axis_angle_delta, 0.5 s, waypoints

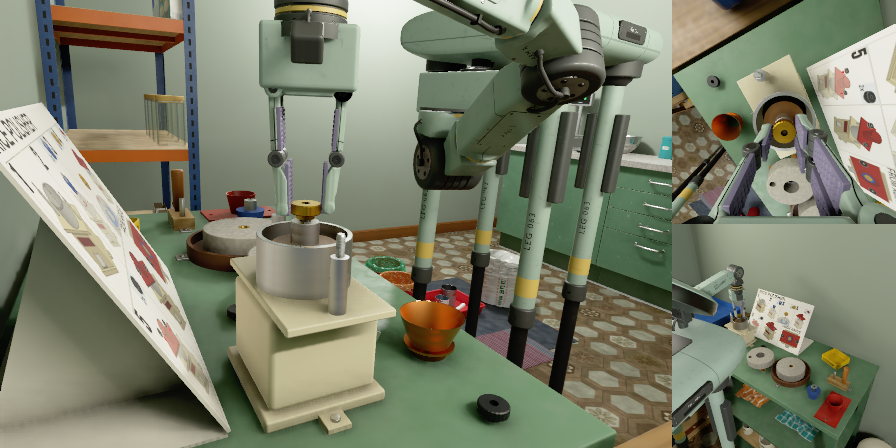R 725 235 1050, 0 0 -100, 81 -59 0, 28. Base. Camera 965 590 1135, -60 -76 -26, -79 61 5

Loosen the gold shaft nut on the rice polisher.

position: 0.0 0.0 0.0; rotation: 0.00 0.00 1.00 63.4; gripper: 1.8
base: 0.0 0.0 0.0
